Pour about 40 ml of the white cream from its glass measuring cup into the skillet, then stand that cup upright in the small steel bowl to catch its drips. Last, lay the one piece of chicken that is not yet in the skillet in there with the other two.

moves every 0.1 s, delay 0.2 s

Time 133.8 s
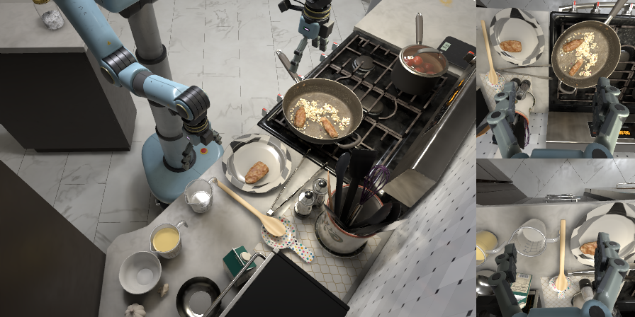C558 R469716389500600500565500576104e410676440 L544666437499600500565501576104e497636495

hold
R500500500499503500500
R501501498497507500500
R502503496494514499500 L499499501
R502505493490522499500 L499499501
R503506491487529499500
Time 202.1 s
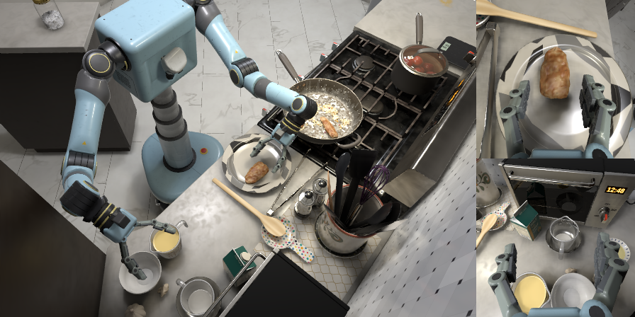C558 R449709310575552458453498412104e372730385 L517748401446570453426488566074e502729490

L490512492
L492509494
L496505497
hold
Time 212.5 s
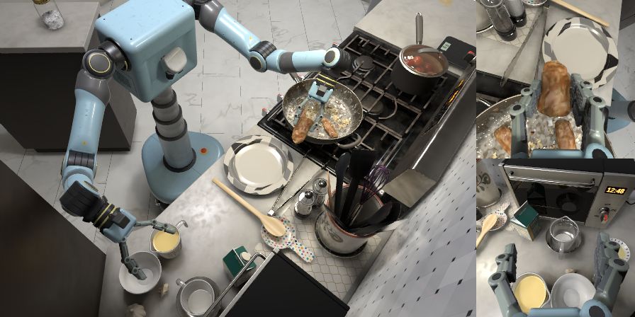C558 R449708310575551458453498412104e372730385 L553725426462574445412488545044e520721503

L544505532506490497500
L543507531506490497500
L538509527506491497500
L532507523505493497500
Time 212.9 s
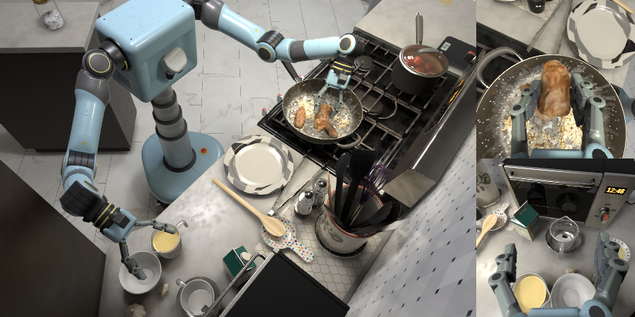C558 R449708310575551458453498412104e372730385 L571726439472579446406489532044e527715510

L522506516503495498500
L513504510502497498500
L506502505501498499500
hold
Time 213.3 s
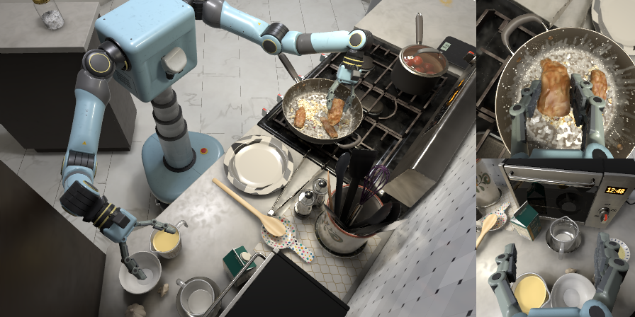C558 R449708310575551458453498412104e372730385 L583729447479583448403490522044e531710515

hold
hold
hold
hold
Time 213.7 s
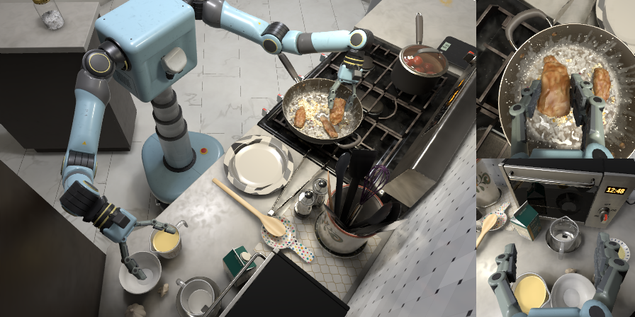C558 R449708310575551458453498412104e372730385 L584729448481583448403490521044e531710516

hold
hold
hold
hold
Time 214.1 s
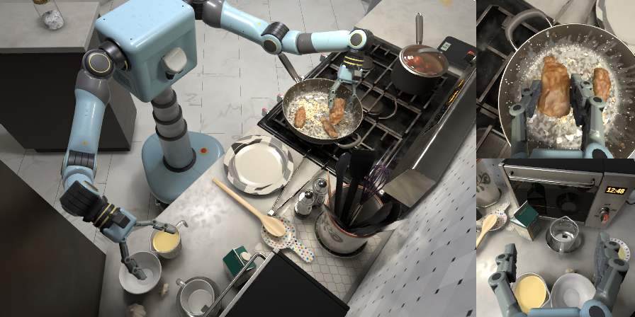C558 R449708310575551458453498412104e372730385 L584729448481583448403490521044e531710516

hold
hold
hold
hold
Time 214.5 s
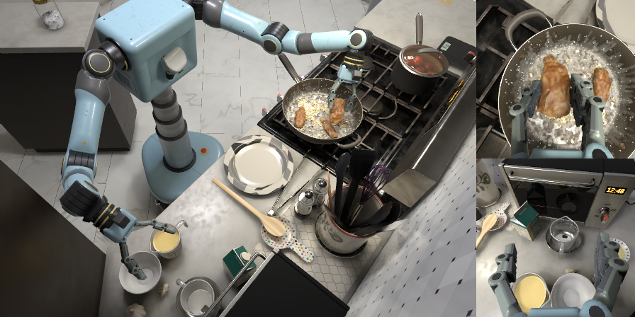C558 R449708310575551458453498412104e372730385 L584729448481583448403490521044e531710516

hold
hold
hold
hold
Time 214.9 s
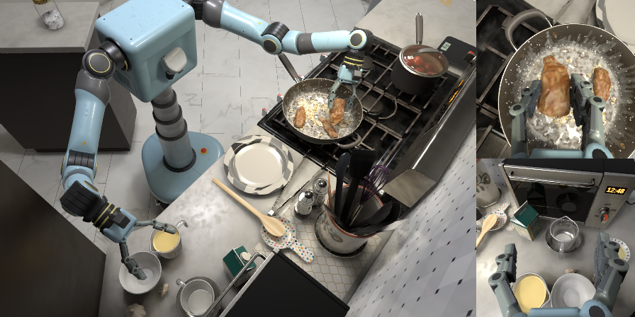C558 R449708310575551458453498412104e372730385 L584729448481583448403490521044e531710516

hold
hold
hold
hold
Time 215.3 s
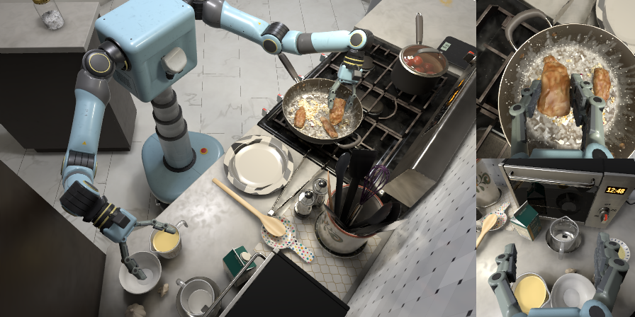C558 R449708310575551458453498412104e372730385 L584729448481583448403490521044e531710516

hold
hold
hold
hold
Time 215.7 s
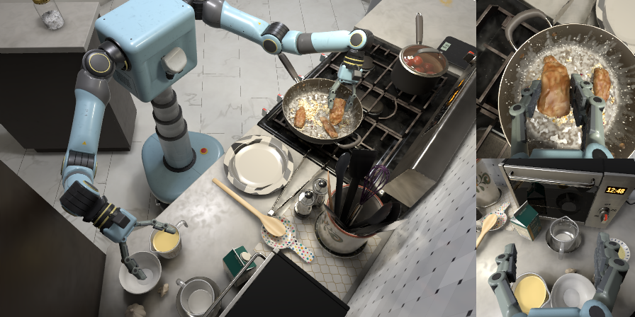C558 R449708310575551458453498412104e372730385 L584729448481583448403490521044e531710516

hold
hold
hold
hold
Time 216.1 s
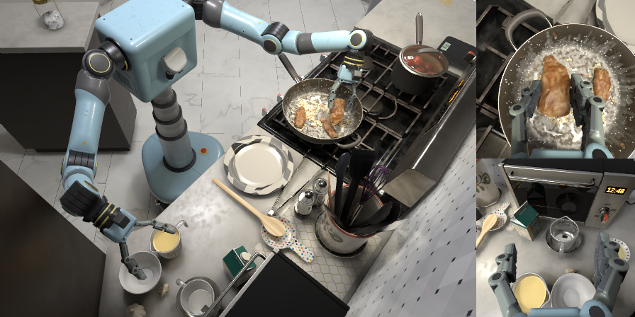C558 R449708310575551458453498412104e372730385 L584729448481583448403490521044e531710516

hold
hold
hold
hold
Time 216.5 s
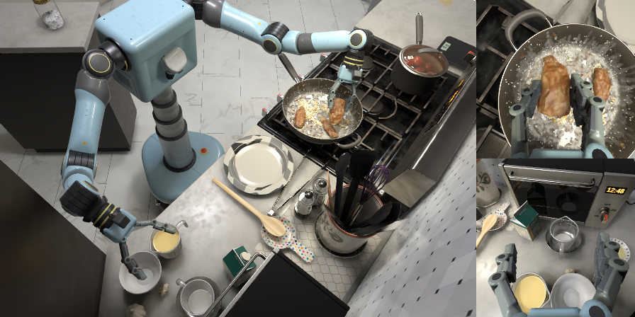C558 R449708310575551458453498412104e372730385 L584729448481583448403490521044e531710516

hold
hold
hold
hold
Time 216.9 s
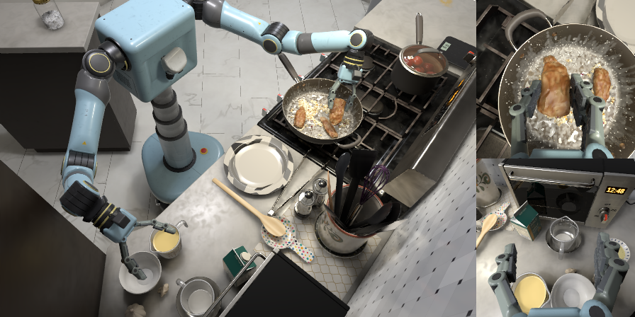C558 R449708310575551458453498412104e372730385 L584729448481583448403490521044e531710516

hold
hold
hold
hold
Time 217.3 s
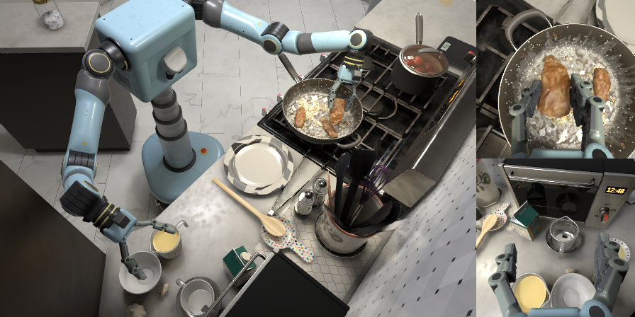C558 R449708310575551458453498412104e372730385 L584729448481583448403490521044e531710516

hold
hold
hold
hold
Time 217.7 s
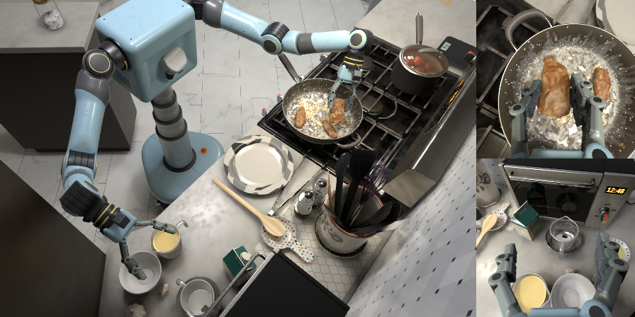C558 R449708310575551458453498412104e372730385 L584729448481583448403490521044e531710516

hold
hold
hold
hold
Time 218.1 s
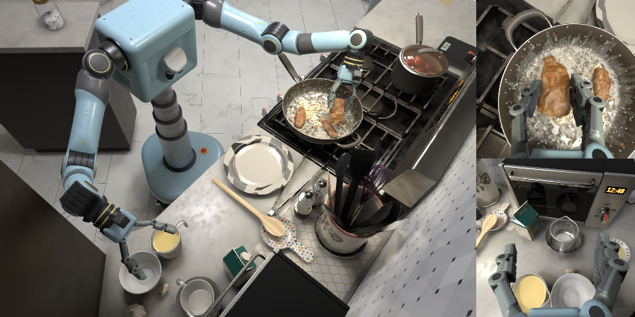C558 R449708310575551458453498412104e372730385 L584729448481583448403490521044e531710516

hold
hold
hold
hold
